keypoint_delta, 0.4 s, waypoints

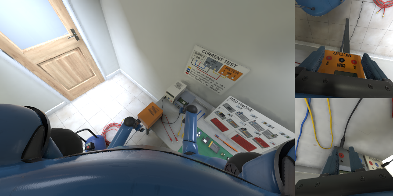R 319 839 370, 5 93 36, -99 0 13, 28. L -73 842 241, 19 97 18, -70 0 71, 94. Base. Camera 906, 0 85 53, 100 0 0

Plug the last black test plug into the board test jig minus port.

R489508510520500478528500506 L500500500 B500500500
